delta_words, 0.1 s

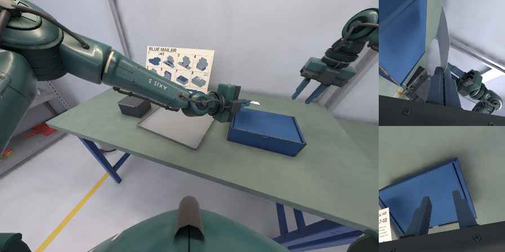R 409 226 413, -10 99 11, 86 14 -48, 34. L 195 226 382, 86 23 45, 10 -95 29, 0. Base. Head 0 41. Camera 408, 0 66 75, 100 0 0

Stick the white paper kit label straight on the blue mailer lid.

R right 0 L right 62 down 1 near 14 tipaway 0 open 1 B500500500 E500500
